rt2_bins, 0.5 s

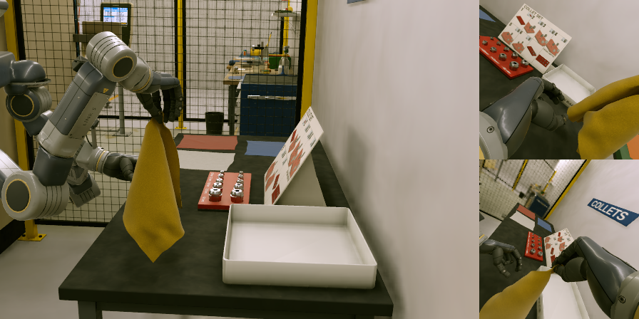R 542 -137 346, 13 40 -91, 28 86 42, 0, tips 14 44 124, 22 50 126, 5 48 126, -12 47 122, -28 49 110. L 497 -42 157, 67 -64 -39, -69 -73 0, 28, tips 15 -25 124, 24 -68 126, 6 -68 125, -9 -40 66, -21 -39 60. Base. Camera 771 -1197 554, -5 96 -27, 100 6 2

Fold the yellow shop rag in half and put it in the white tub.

0 128 128 128 128 128 128 255 128 128 128 128 128 128 128 128 128 128 128 128 128 128 128 128 128 128 128 128 128 182 128 128 128 128 128 128 128 128 128 128 128 128 128 128 128 128 128 128
